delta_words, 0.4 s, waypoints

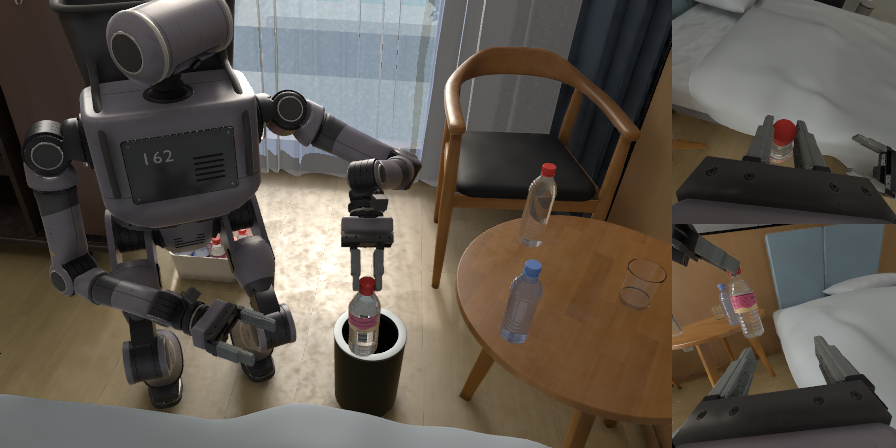R -132 865 768, 93 4 -36, -36 0 -93, 82. L 72 729 788, 1 63 -78, -100 0 -1, 30. Camera 1533, 1 60 80, 100 -2 0

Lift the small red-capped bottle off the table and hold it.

R left 9 down 3 near 15 cw 4 L left 101 down 5 near 40 cw 2 close 7
